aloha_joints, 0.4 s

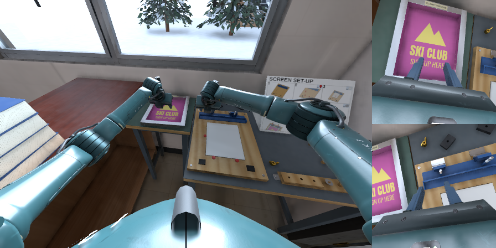R joints 80 20 -88 71 -130 70 68, 662 -113 100, 55 -10 -83, -17 -99 0, 50. L joints 61 12 -46 60 -147 72 22, 700 116 98, 55 -10 -83, -17 -99 0, 50. Torso joints 373. Base. Head 0 43. Camera 113 0 506, 73 0 -68, 0 -100 0
[1.073, 0.202, -0.799, 1.045, -2.561, 1.257, 0.387, 0.46, 1.402, 0.343, -1.542, 1.237, -2.263, 1.230, 1.187, 0.45, 0.373, 0.000, 0.000, 0.000, 0.000, 0.750]

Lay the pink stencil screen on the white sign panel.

[1.073, 0.201, -0.799, 1.045, -2.562, 1.258, 0.388, 0.46, 1.401, 0.345, -1.542, 1.238, -2.263, 1.229, 1.187, 0.45, 0.373, -0.001, 0.055, 0.034, 0.000, 0.750]
